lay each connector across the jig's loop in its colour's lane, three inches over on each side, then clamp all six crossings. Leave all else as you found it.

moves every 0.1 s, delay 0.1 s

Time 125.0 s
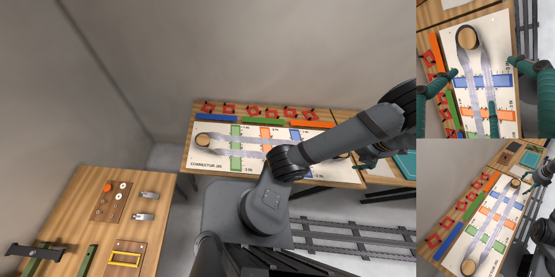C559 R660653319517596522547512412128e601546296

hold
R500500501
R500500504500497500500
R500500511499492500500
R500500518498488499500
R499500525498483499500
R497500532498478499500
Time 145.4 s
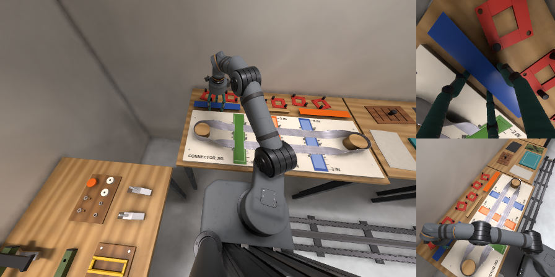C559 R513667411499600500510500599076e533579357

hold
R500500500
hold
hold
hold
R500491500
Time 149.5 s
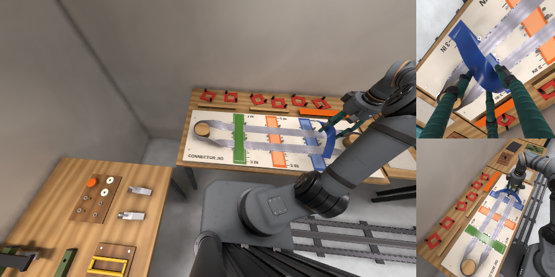C559 R647638343499600500401499510063e610551300

hold
hold
R500500500
hold
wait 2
R499507500
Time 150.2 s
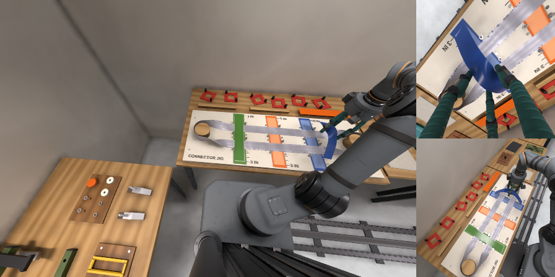C559 R648638343500600500401500510063e610551300

R499516501
R499525501500499500500
R499530501
R497531500
R495531500
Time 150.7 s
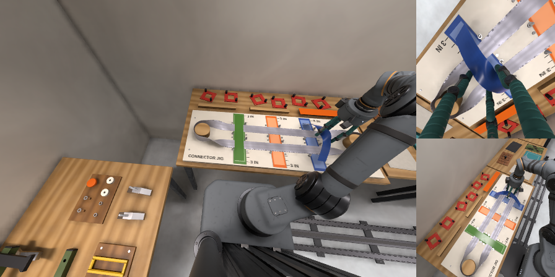C559 R648648343500600500400500510063e612553302

R495529500
R495525501
R497518501
R498512500
R499506499
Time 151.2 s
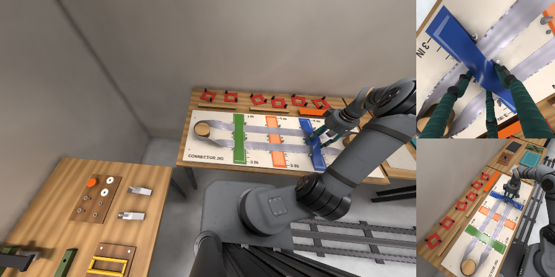C559 R646662344500600500400500510063e614557305

hold
hold
R499503500500500501521
hold
hold
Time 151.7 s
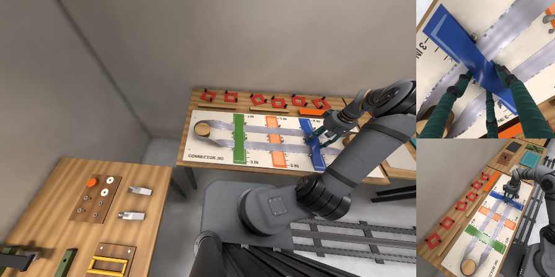C559 R646664344500600500401500510067e614557305

hold
hold
hold
hold
hold
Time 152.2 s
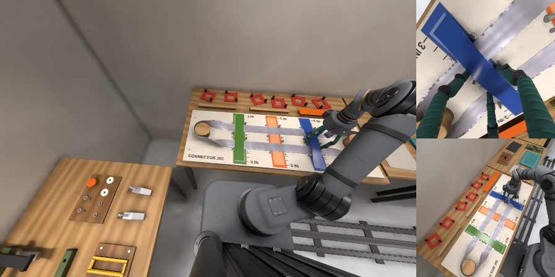C559 R646664344501600500401501510082e614557305

R499491499500500501505
R498480500
R493466505502502500500e490488489
R486461513504505500500e484485487
R473470526509511499500
